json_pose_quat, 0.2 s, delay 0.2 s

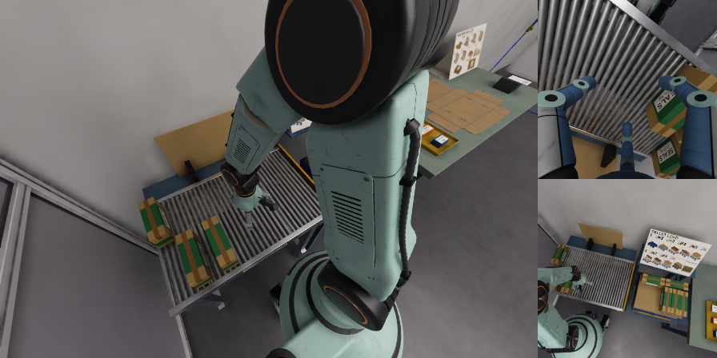R 310 77 143, 0 -3 -100, -2 100 -3, 98, tips 0 -57 147, 50 28 147, -49 28 147. Base. Head -31 55. Camera 32 172 748, 49 -30 -82, -52 -85 0
{"arm": {"position": [0.310, 0.077, 0.143], "rotation": [0.002, -0.009, 1.000, -0.014], "gripper": 0.098, "thumb": [0.000, -0.057, 0.147], "index": [0.050, 0.028, 0.147], "middle": [-0.049, 0.028, 0.147]}, "base": [0.000, 0.000, 0.000], "head": [-0.546, 0.959]}

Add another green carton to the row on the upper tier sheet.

{"arm": {"position": [0.304, 0.197, 0.129], "rotation": [0.002, -0.009, 1.000, -0.001], "index": [0.049, 0.028, 0.147], "middle": [-0.049, 0.029, 0.147]}}
